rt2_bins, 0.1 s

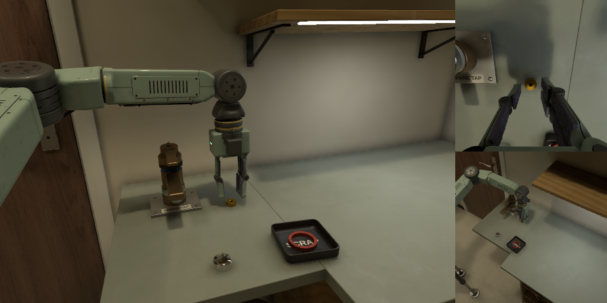R 699 -247 42, 0 0 -100, 24 -97 0, 37. Camera 86 -233 339, 95 -1 -31, -3 -100 -4

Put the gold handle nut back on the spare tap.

0 128 128 126 128 128 128 175
